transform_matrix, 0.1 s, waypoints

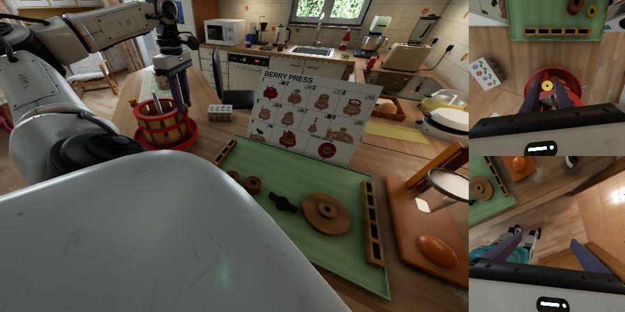R 330 -280 347, 0 0 -100, 0 -100 0, 128. L 251 629 195, 0 0 -100, -77 -64 0, 35. Base. Head 58 44. Camera 114 70 471, 38 61 -70, 85 -53 0
right matrix: 1.000 -0.001 0.001 0.330 -0.001 -1.000 0.000 -0.280 0.001 0.000 -1.000 0.347; gripper: 0.128
left matrix: 0.637 -0.771 -0.003 0.251 -0.771 -0.637 -0.003 0.629 0.000 0.004 -1.000 0.195; gripper: 0.035
base: 0.000 0.000 0.000
head: 1.010 0.768

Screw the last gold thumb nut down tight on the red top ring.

right matrix: 1.000 -0.002 0.001 0.330 -0.002 -1.000 0.000 -0.280 0.001 0.000 -1.000 0.347
left matrix: 0.903 -0.429 -0.001 0.251 -0.429 -0.903 -0.004 0.629 0.001 0.004 -1.000 0.195
head: 1.008 0.768
